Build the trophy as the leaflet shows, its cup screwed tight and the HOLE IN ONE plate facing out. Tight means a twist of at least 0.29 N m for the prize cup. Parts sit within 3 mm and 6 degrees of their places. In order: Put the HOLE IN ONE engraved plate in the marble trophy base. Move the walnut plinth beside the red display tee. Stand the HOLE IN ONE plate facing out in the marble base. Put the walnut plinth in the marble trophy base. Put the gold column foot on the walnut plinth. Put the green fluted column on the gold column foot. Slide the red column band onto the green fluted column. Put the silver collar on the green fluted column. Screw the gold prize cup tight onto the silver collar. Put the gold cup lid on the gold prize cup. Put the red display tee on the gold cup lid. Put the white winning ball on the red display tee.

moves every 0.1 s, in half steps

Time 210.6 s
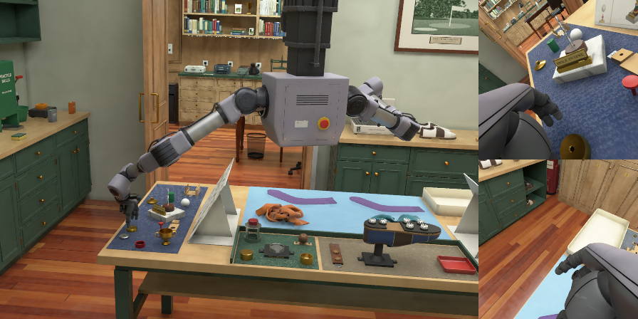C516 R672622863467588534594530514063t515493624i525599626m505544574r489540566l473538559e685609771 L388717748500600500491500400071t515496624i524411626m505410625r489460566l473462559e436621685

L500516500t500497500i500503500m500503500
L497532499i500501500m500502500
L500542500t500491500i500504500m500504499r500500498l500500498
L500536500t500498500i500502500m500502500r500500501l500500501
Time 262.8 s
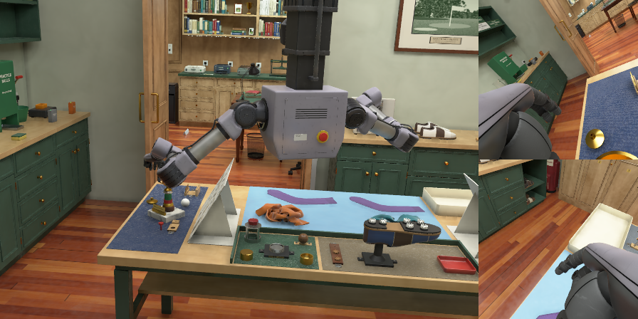C516 R672634863467588534594530514063t515493624i525599626m505544574r489540566l473538559e685621771 L407679805490597522542524412094t514510623i525401625m505401625r489460566l473463559e443645694

L550498558500498500500t500495501
L566500533500496500500t501495501
L575500509
L569502477500496500500t503498500
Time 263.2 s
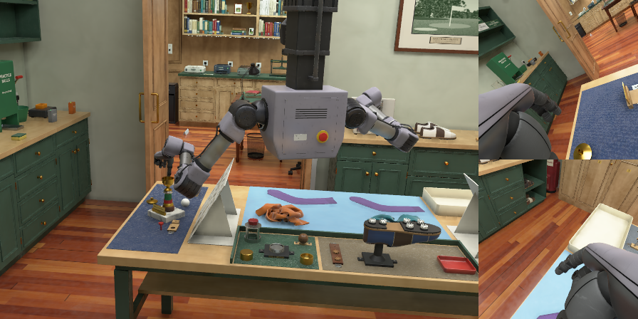C516 R672634863467588534594530514063t515493624i525599626m505544574r489540566l473538559e685621771 L419679813489597521543524413088t513504624i525401625m505401625r489460566l473463559e456658704

L557502451500496500500
L532502432500496500500t503501500
L505502427500496500500t502503500
L474500430t501504500
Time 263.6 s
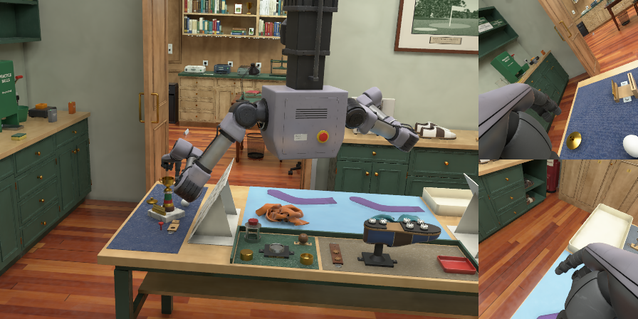C516 R672634863467588534594530514063t515493624i525599626m505544574r489540566l473538559e685621771 L427679800488597521546525415085t516501625i525401625m505401625r489460566l473463559e454655689

L452500441499498498500t500505499
L435500466499498498500t499505499
L426500493
L429500522500498500500t498503500
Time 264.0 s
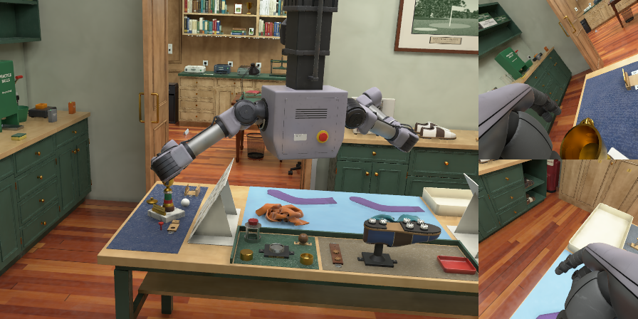C516 R672634863467588534594530514063t515493624i525599626m505544574r489540566l473538559e685621771 L414679792488597521547524415091t517507624i525401625m505401625r489460566l473463559e436631680

L439498544501496502500t498501500
L464500564t497498500
L490500573500498500500t498496501
L522500571500498500500t499495501
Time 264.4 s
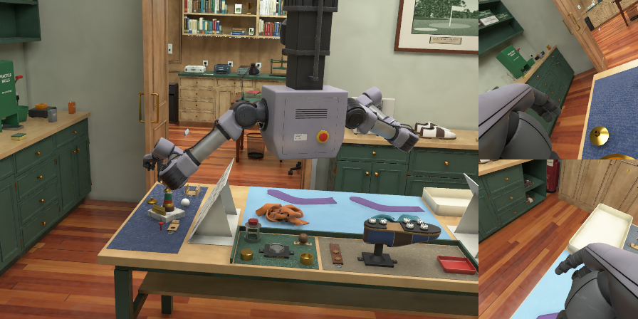C516 R672634863467588534594530514063t515493624i525599626m505544574r489540566l473538559e685621771 L406679804488597521549524416094t514510623i525401625m505401625r489460566l473463559e444647694

L542500560t500495501
L535500537501498502500t501495501
Lt501496501
Lt502498500
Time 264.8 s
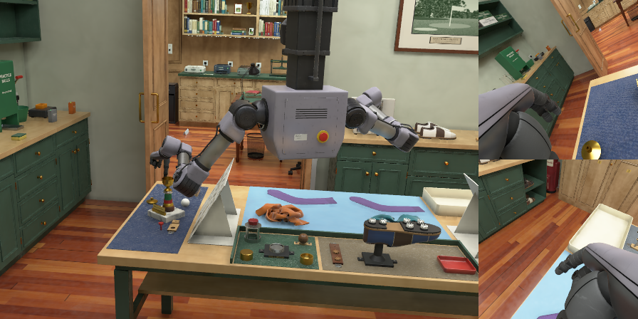C516 R672634863467588534594530514063t515493624i525599626m505544574r489540566l473538559e685621771 L412679812488597521550524417089t513505625i525401625m505401625r489460566l473463559e453657706

hold
L506502499t501502500
L533502500500498500500
L560502496500496500500
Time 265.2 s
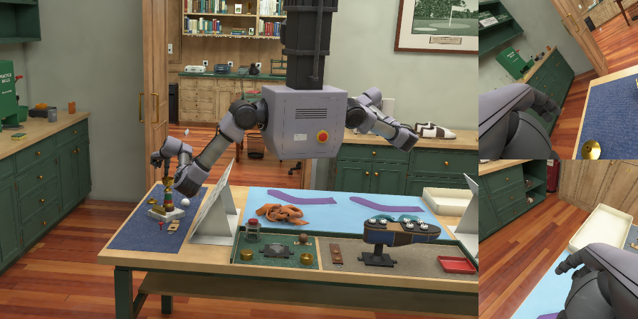C516 R671634863467588534594530514063t515493624i525599626m505544574r489540566l473538559e685621771 L414679812487597521550525417087t514503625i525401625m505401625r489460566l473463559e455658706

L571502478t501503499
L561502456499496498500t501503499
L534500435
L509500425500496500500t501504499
